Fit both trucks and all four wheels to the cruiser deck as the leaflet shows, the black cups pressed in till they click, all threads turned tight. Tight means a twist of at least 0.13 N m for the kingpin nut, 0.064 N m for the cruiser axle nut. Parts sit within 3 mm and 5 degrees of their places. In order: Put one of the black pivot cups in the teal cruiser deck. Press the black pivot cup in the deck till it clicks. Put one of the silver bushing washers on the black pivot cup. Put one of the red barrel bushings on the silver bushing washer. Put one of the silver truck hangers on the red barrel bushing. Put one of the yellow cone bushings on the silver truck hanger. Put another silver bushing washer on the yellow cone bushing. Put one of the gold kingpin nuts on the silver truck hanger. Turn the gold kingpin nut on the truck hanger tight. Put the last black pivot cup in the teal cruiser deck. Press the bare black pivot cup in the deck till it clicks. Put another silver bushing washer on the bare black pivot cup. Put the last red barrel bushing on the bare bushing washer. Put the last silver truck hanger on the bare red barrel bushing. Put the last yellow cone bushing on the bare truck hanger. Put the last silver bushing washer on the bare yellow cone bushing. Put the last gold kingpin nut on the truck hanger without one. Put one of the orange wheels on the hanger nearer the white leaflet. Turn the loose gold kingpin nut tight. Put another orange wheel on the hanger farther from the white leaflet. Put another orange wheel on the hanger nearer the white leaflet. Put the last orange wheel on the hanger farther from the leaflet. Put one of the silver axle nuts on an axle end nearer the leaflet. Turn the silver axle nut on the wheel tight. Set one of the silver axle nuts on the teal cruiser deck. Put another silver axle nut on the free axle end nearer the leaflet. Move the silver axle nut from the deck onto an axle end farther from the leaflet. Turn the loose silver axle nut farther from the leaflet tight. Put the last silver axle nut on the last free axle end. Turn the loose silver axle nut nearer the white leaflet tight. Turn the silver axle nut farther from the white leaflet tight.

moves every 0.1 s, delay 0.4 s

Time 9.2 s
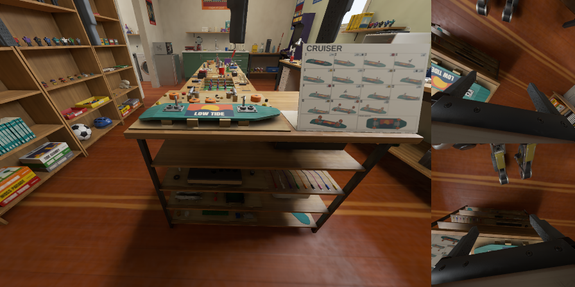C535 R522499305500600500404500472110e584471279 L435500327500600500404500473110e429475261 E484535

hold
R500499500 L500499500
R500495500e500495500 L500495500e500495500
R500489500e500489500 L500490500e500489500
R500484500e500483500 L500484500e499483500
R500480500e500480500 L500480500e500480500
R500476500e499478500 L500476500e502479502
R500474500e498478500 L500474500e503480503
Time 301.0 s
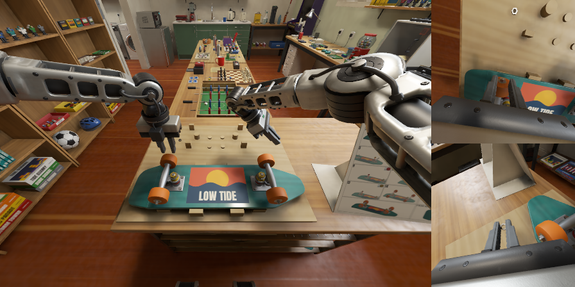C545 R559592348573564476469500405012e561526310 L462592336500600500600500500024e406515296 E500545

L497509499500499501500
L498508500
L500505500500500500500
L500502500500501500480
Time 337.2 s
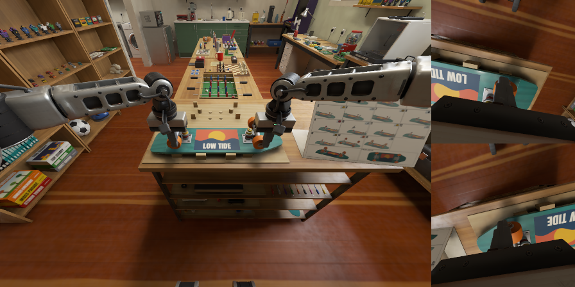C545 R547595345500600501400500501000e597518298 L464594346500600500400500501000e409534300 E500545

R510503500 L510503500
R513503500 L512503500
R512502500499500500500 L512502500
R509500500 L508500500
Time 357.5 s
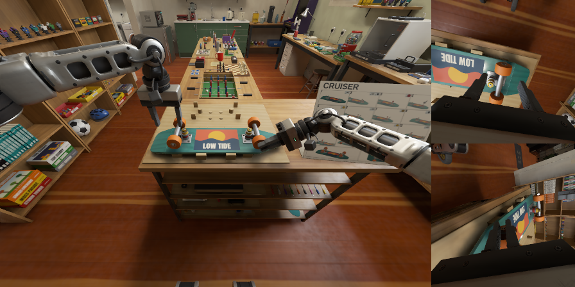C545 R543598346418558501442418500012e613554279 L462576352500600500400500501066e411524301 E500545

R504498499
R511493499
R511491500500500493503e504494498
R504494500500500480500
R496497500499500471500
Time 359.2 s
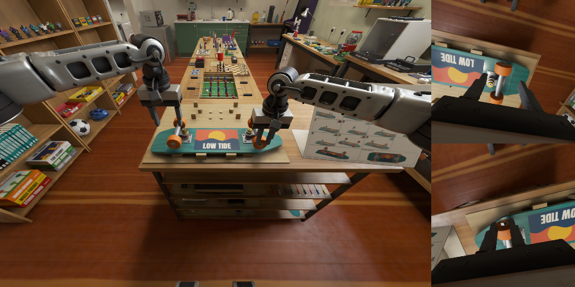C545 R545592346501600501400501501025e599535298 L462576352500600500400500501066e412524301 E500545

R499501500
hold
hold
hold
R499506500500500495495
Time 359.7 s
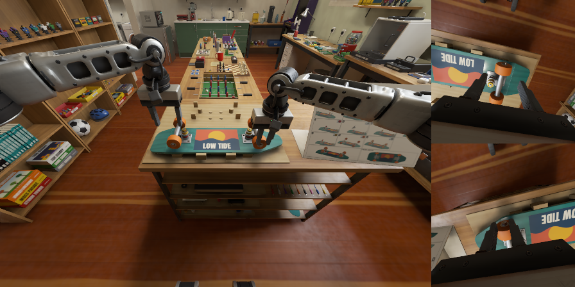C545 R544592346500600500400500501025e598535298 L462576352500600500400500501066e411524301 E500545

R499511500500500490500
R499511500499500492500
R500509500
R501509499
R502508500
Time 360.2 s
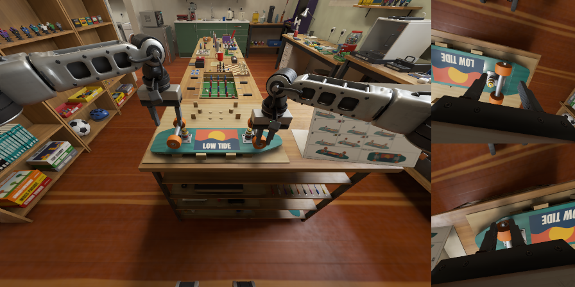C545 R544593346503600501400503501021e597536299 L462576352500600500400500501066e411524301 E500545

R501505501
R500502500501500500480
hold
hold
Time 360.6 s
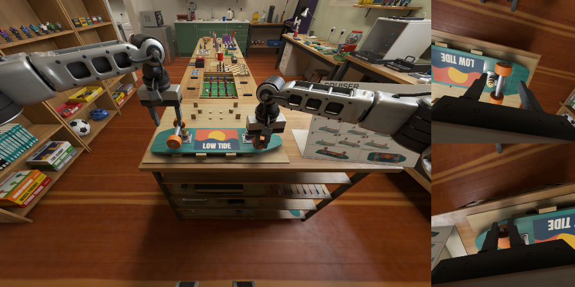C545 R544597346510600500400510501020e594537300 L462576352500600500400500501066e411524301 E500545

hold
R499500500500500502500
R499500500500500512500
R498500500500500524500
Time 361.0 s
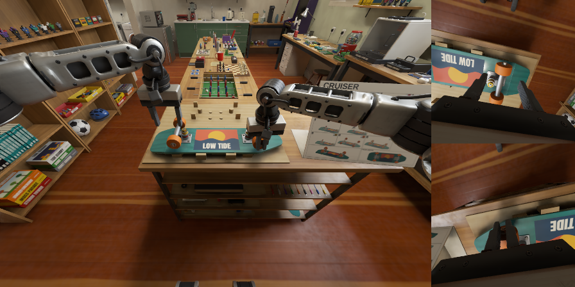C545 R544599346510600500401510501012e594537300 L462576352500600500400500501066e411524301 E500545

R498500500500500530500
R499499500500500528500
R500499500501500516500
hold
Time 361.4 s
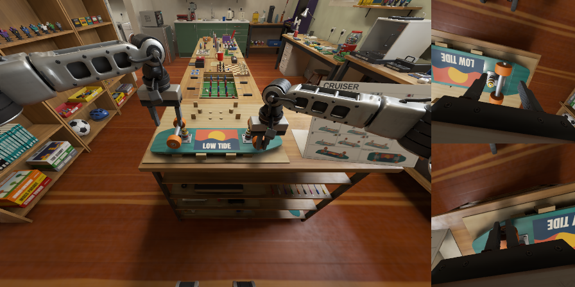C545 R544599346497600500400497501012e597538298 L462576352500600500400500501066e411524301 E500545

R500499500500500500500
hold
hold
hold
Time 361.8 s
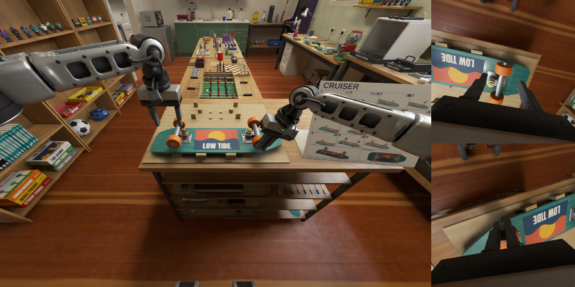C545 R544599346465594501406465501012e608544289 L462576352500600500400500501066e411524301 E500545

hold
hold
hold
R501498499
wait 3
R500498499500500513500
R499498499500500525500
R499498499500500530500
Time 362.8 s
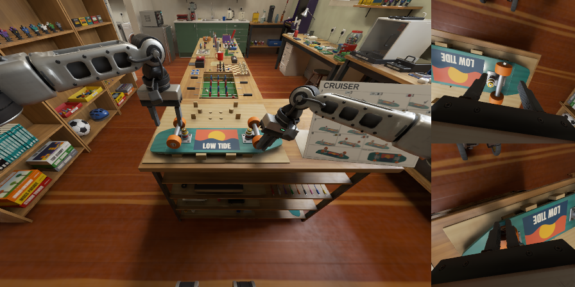C545 R544599346465594501406465501012e608544289 L462576352500600500400500501066e411524301 E500545

R500498499500500528500
R501498500501500517500
hold
hold
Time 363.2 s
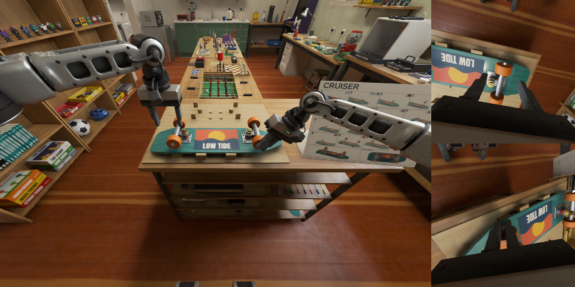C545 R543598346444583501417444501012e611547285 L462576352500600500400500501066e411524301 E500545

R501499499500500504500
R501498499500500509500e502503496
R501498499500500510500
R501499499500500509500
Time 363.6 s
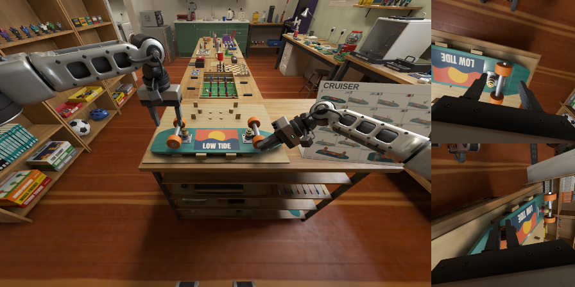C545 R543598346428570501430428500012e613552280 L462576352500600500400500501066e411524301 E500545

hold
R501499499
hold
hold
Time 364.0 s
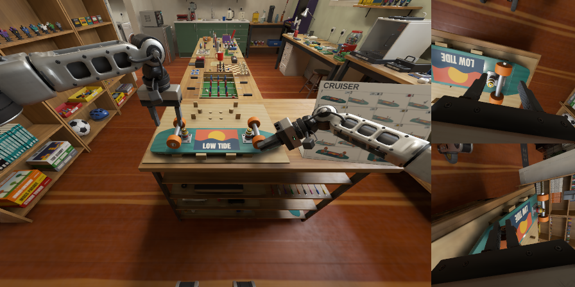C545 R543598346421561501439421501012e613553279 L462576352500600500400500501066e411524301 E500545

R501499499500500502510
hold
hold
hold
R503498500
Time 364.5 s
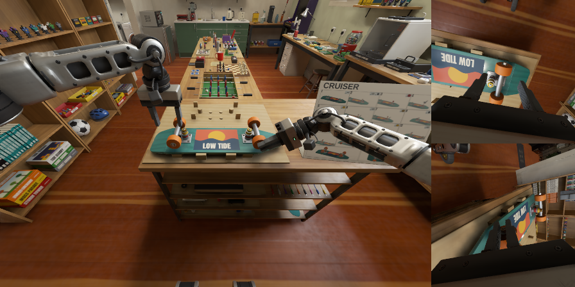C545 R543598346420559501441420501012e613554279 L462576352500600500400500501066e411524301 E500545

R510493500
R511491500500500493503
R504494500500500480500
R497497500499500471500
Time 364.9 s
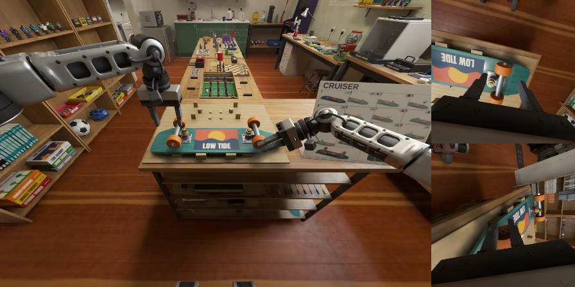C545 R543598346419558501442419500022e613555278 L462576352500600500400500501066e411524301 E500545

R495498500499500469500
R497497500500500468500
R498496500500500468500
R498494500500500469500
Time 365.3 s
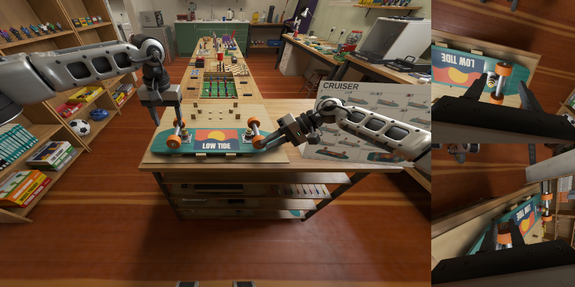C545 R546595346436577501423436501025e614548281 L462576352500600500400500501066e411524301 E500545

R498494500500500469500
R499494501500500476500
R500497501500500488500
hold
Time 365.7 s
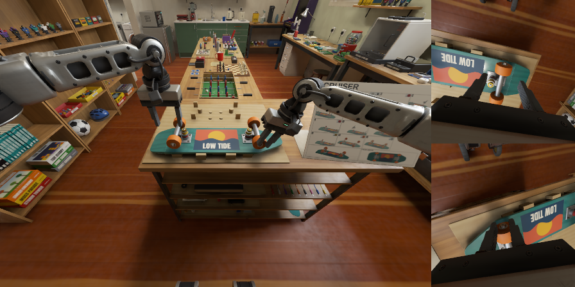C545 R545593346478597500403478501025e605539292 L462576352500600500400500501066e411524301 E500545

hold
hold
hold
hold
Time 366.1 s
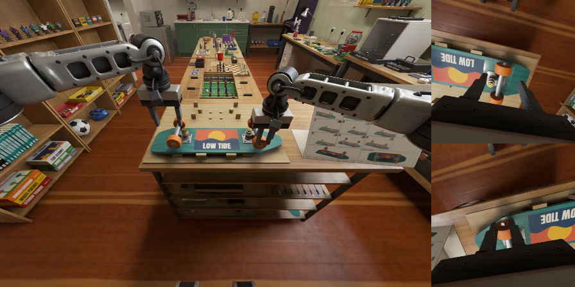C545 R544591346500600501400500501025e598535298 L462576352500600500400500501066e411524301 E500545

R500501500
hold
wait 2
R499506500500500490495e485495510
R498512500500501482500
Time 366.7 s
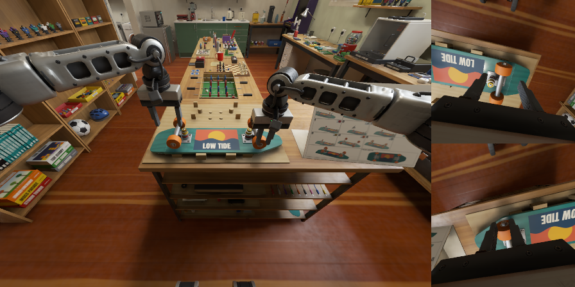C545 R544592346500600500400500501025e598536298 L462576352500600500400500501066e411524301 E500545

R498511500500501486500
R500509500
R503509500
R502508499
R500505500
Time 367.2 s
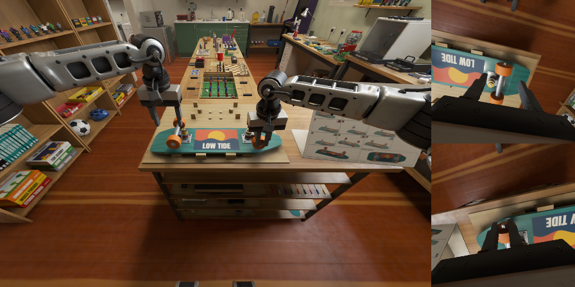C545 R544595346516599500401516501020e592535302 L462576352500600500400500501066e412524301 E500545

R500502500500499500480
hold
hold
hold
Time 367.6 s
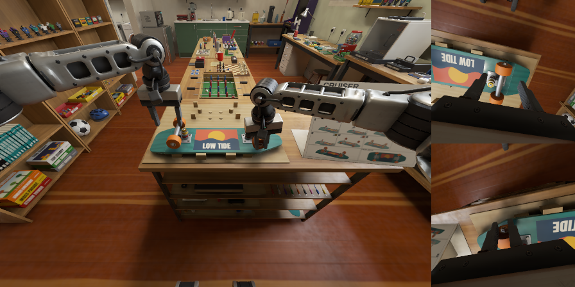C545 R544598346518598500402518502020e591536302 L462576352500600500400500501066e411524301 E500545

R499500500500500502500
R499500500500500513500
R498500500500500525500
R498500500500500530500
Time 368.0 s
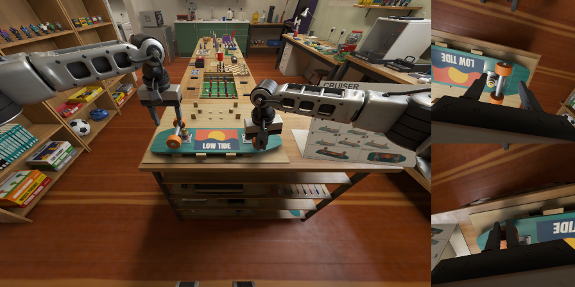C545 R545599346518598500402518501012e591536302 L462576352500600500400500501066e411524301 E500545

R498499500500500529500
R499499500500500518500
hold
R500500500500501501500
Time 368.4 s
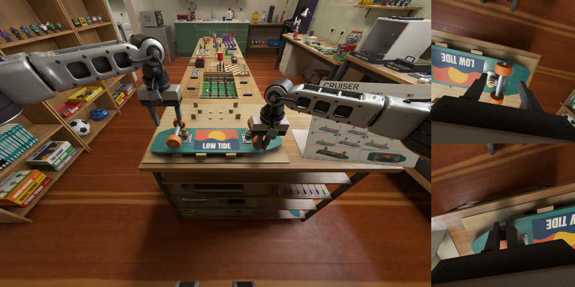C545 R544599346488599500401488501013e601539295 L462576352500600500400500501066e411524301 E500545

hold
hold
R500500500500500500510
R500500500500500500508
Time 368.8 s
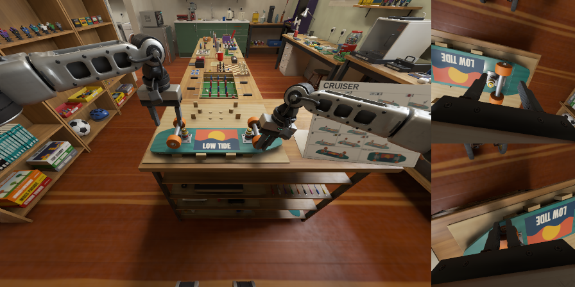C545 R544599346473596500404473501013e606542291 L462576352500600500400500501066e411524301 E500545

hold
hold
R501498500
R502491500
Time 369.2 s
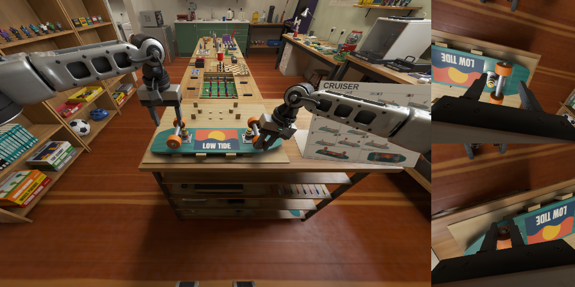C545 R544599346473596501404473501023e606542291 L462576352500600500400500501066e411524301 E500545

R504484500
R506481499
R505478500500500499540
R504470503500500493540
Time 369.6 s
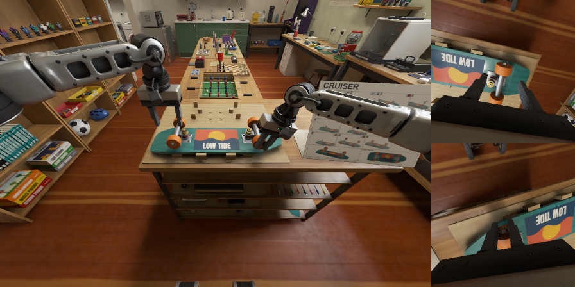C545 R544598346473596500404473501021e606542291 L462576352500600500400500501066e411524301 E500545

R501462508500500486536
R496467514499500482500
R493477518499500482500
R495489513500500489500
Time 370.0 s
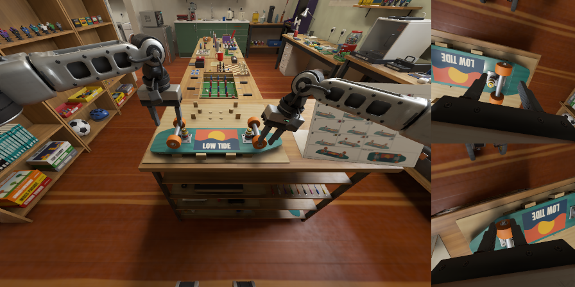C545 R546589346475597501403475502045e607538290 L462576352500600500400500501066e411524301 E500545

R498496505
hold
hold
hold
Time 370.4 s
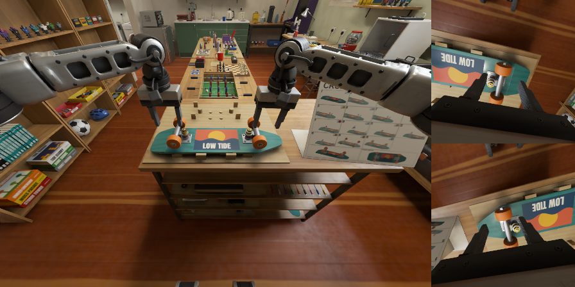C545 R544576352498600500400498501066e597529299 L462576352500600500400500501066e412524301 E500545

hold
hold
R518500495502511499460
R536499490504523497460
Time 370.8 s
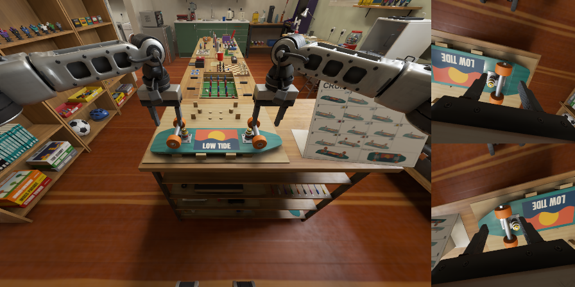C545 R544576352499600500400499502066e594528300 L462576352500600500400500501066e411524301 E500545

R551498486506532497460
R559499484508537498474
R562501482509540499500e542498458
R562502480510540500500
R562501480511540501500 L500500500
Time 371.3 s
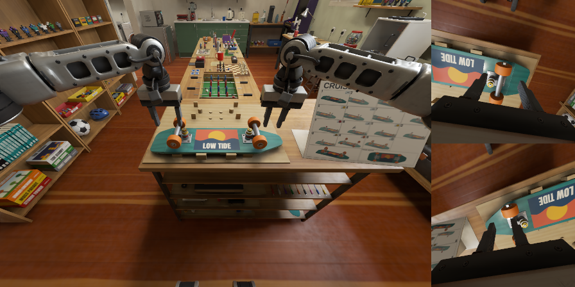C545 R552576350502600503402501518025e601528296 L462576352500600500400500501066e411524301 E500545

R562502480511540503500
R562502480511540504500
R562504479512539504500
R561504479513539505500
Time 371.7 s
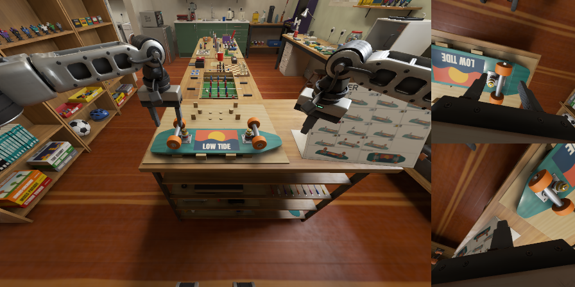C545 R578577343509599514428496569000e618529279 L462577352500600500400500501066e411525301 E500545

R561503479514538506500
R562503480515538507500
R562504479515537508500e503501454
R561505479516537509500e500502458
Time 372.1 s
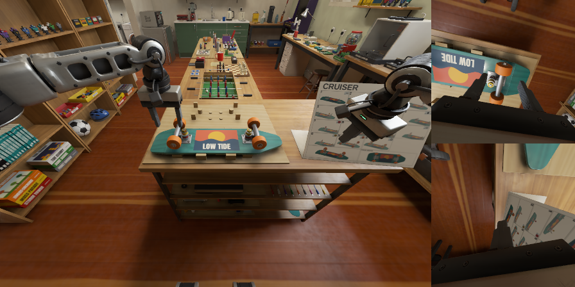C545 R605578334515596524479479596000e629530256 L462577352500600500400500501066e411525301 E500545

R561504479517536510500e498501463
R561504479517535512500e497500468
R561505478518535513500e496501474
R561506478518535513500e497502479
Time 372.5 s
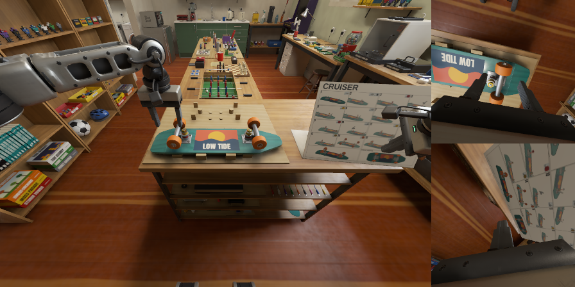C545 R635579323523591536543458580000e632529230 L462576352500600500400500501066e411524301 E500545

R561506478519534513500e497503485
R560507479520533515500e497505490 Le500500500
R560507479520532516500e498507496
R561507479521531516500e501509504
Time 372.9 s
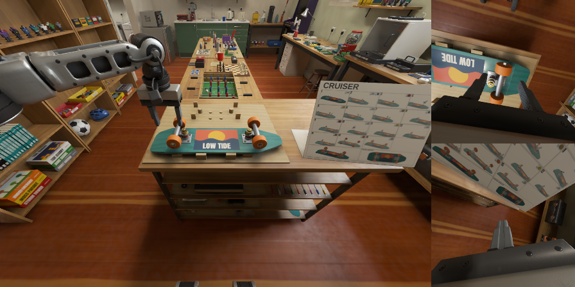C545 R662581314528585545583455533000e630530218 L462576353500600500400500501066e411524301 E500545

R558508480520529516500
R546507484516523513500
R531505489512515509500
R515503496506507504500
